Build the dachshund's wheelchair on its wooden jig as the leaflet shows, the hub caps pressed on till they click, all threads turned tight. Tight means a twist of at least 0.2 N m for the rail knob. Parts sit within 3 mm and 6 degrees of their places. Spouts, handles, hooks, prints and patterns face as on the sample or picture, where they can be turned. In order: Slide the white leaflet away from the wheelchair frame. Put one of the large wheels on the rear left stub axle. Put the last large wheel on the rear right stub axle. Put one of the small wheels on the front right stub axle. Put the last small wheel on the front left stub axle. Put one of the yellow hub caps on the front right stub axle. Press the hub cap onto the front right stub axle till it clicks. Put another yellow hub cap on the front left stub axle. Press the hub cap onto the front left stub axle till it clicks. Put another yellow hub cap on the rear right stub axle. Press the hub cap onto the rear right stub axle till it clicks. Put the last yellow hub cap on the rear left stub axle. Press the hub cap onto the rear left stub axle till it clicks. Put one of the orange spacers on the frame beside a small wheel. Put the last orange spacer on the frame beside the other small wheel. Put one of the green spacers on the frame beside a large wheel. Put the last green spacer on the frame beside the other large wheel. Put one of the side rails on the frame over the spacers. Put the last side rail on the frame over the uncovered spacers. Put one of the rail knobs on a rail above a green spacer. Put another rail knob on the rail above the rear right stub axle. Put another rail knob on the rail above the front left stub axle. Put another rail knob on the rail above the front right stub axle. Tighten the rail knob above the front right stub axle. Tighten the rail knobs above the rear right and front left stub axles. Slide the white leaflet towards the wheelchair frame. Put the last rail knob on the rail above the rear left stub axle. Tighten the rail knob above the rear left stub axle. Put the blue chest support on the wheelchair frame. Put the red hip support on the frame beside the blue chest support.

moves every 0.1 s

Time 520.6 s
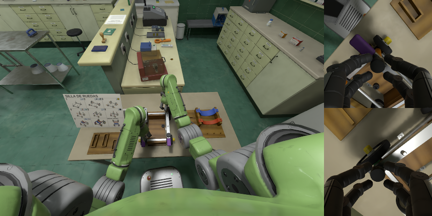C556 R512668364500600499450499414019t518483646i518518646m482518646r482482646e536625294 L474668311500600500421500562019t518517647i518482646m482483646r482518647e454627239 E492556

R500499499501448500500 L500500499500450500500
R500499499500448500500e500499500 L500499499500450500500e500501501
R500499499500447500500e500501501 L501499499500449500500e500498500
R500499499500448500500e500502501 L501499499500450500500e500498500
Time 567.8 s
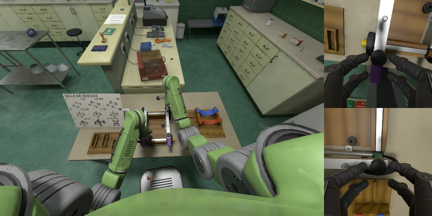C556 R516669364501600501490500599037t518474646i518526647m482526647r482474647e537632295 L474668306500600500599500516032t518526646i518477646m482476646r482524646e452623234 E492556

Lt500496500i500502499m500503500r500497500
Lt500492501i500498501m500505501r500495501
Lt500503501r500499502
L501500499m500503501
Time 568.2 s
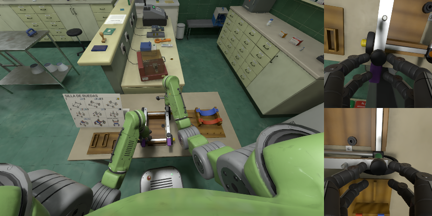C556 R516669364501600501490499599037t518474646i518526647m482526647r482474647e537632295 L474668306500600500599500516028t518523647i518478647m482483646r482517647e452623234 E492556

Lm500505500r500495500
Lt500491498i500508498m500507497r500492497
Lt500480494i500522492m500520491r500480491
Lt500497500i500499500m500501500r500500501
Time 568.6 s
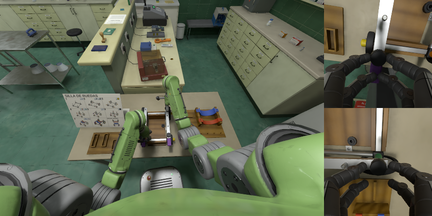C556 R516669364501600501490499599037t518474646i518526647m482526647r482474647e537632295 L474668306500600500599500516023t519519646i518481646m482494643r482506643e452623234 E492556

Lt500495498i500510497m500504499r500496499
Lt500486494i500523490m500515493r500485492
L500499499500501500500t500476489i500536482m500527484r500472482
L499499499500507500500t500477489i500534482
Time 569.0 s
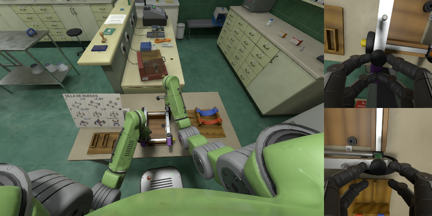C556 R516669364501600501490499599037t518474646i518526647m482526647r482474647e537632294 L474669305500600499599500514020t519519646i518482646m482495643r482505643e452623234 E492556

L498498499501514500500t500476489i500534482m500525485r500474484
L498497499501518500500
L498497499501519500500
L498498499501519500500
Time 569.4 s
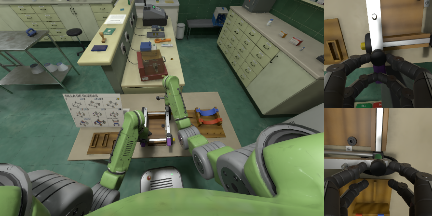C556 R516669364501600501490499599037t518474646i518526647m482526647r482474647e537632294 L473668305500600500599500488021t520519646i518482646m482495643r482505643e452622233 E492556

L498498499500518500500
L498498500500514500500
L499498500501510500500
L500498499501508500500
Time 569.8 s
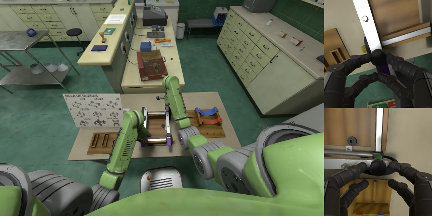C556 R516669364501600501490500599037t518474646i518526647m482526647r482474647e537632294 L472668306500600500595500470021t520519646i518482646m482495643r482505643e452621233 E492556

L500498499500507500500
L500498499500506500500
L500498499500506500500
L501499499500499500500
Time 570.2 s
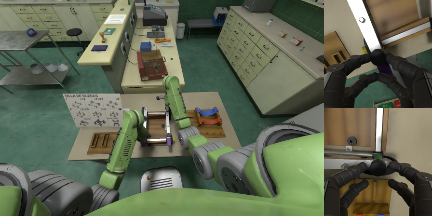C556 R516669364501600501490500599037t518474646i518526647m482526647r482474647e537632294 L472668306500600499593500464021t520519646i518482646m482495643r482505643e452620233 E492556

Li501534482
L501499499i501534482
Li502534482
Li502534482
Lt499484494i501523490m500517491r500482491
Lt500496499i500506498m500504498r500496498
Lt500501500i500499500m500499500r500501500
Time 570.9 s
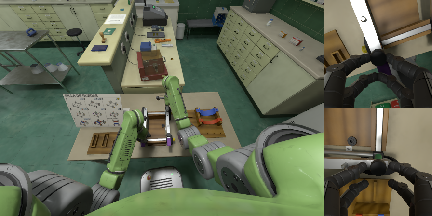C556 R516669364501600501490499599037t518474646i518526647m482526647r482474647e537632295 L472669306500600499594500467022t520519646i518481646m482494643r482505644e452620233 E492556

Lt500501500i500499500m500499500
Lt500502500i500499500m500499500r500501500
Lt500502500i500499500m500498500r500502500
Lt499507500i500494500m500490501r500510501
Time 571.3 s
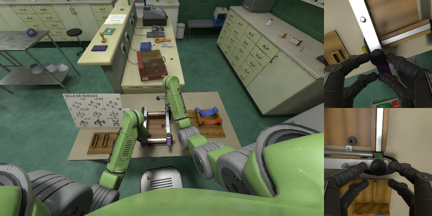C556 R516669364501600501490499599037t518474646i518526647m482526647r482474647e537632295 L472668306500600499594500466028t520522646i518478646m482492644r482508644e452620233 E492556

Li500492500m500485502r500516502
Lt499504500i500495500m500485502r500515502
Lt499500500i500499500m500490502r500510502
Lm500494501r500505501
